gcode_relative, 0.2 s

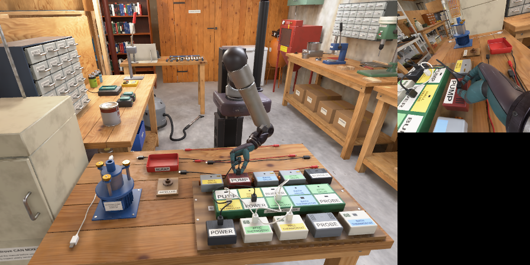R 504 -129 73, 72 -24 -65, -28 -96 6, 3, tips 17 35 124, 17 60 126, 6 45 62, -10 43 56, -22 42 51. Base. Camera 1284 -422 670, -88 14 -45, 16 99 -1

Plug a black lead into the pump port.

G91 G1 X0.5 Y-0.5 Z-1.5 A-0.1 B-0.2 C7.3 S0.0
